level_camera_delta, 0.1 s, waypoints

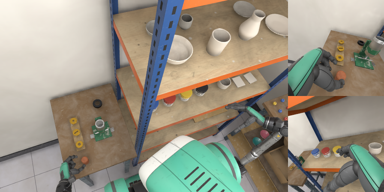R 496 922 386, -82 56 -12, -23 -12 97, 96, tips 15 -12 123, 21 106 124, 4 106 125, -13 107 122, -28 104 102. L -242 1168 222, 50 68 53, 72 0 -69, 30, tips 15 -15 124, 16 -78 125, 6 -43 74, -10 -40 66, -21 -39 59. Camera 2058, 7 88 47, 100 -8 0

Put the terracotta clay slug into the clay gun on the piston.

R500500500499499500500t500500500i500500500r500500500 L505513505500500500501t500499500i500500500m500499499r500500500l500499499
